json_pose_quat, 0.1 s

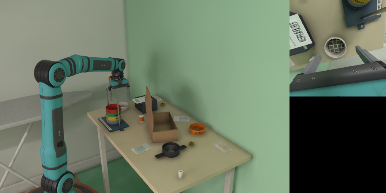R 623 239 92, -1 -1 -100, -98 18 1, 110. Camera -273 -1287 870, 54 74 -41, 80 -60 -3
{"arm": {"position": [0.623, 0.239, 0.092], "rotation": [0.007, 0.639, -0.769, -0.002], "gripper": 0.110}}

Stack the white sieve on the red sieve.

{"arm": {"position": [0.636, 0.245, 0.061], "rotation": [0.004, 0.662, -0.750, -0.004]}}
